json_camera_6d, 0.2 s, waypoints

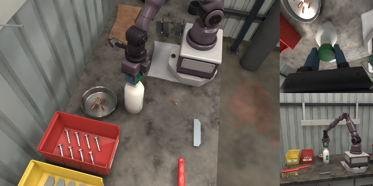R -17 -61 793, -4 56 83, 50 -70 50, 40. Camera 839, 5 -56 -83
{"arm": {"position": [-0.017, -0.061, 0.793], "rotation": [-0.863, -0.440, 0.250, 0.504, -0.704, 0.500], "gripper": 0.040}}

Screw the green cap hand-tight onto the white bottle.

{"arm": {"position": [-0.018, -0.054, 0.804], "rotation": [-0.863, -0.440, 0.249, 0.503, -0.704, 0.502], "gripper": 0.030}}
